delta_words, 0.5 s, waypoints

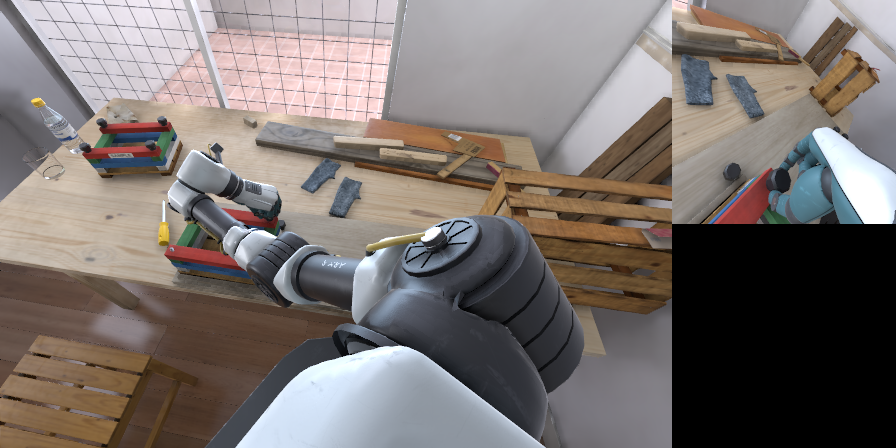R -184 633 495, 1 100 1, 98 -1 19, 14, tips 15 27 124, 15 66 125, 7 45 63, -10 43 56, -22 42 51. Base. Head -51 54. Camera 793, 0 81 59, 100 0 0

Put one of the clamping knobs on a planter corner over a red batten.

R down 2 ccw 29 open 13t500490500i500510500m500499505r500500503l500499504 B501500500
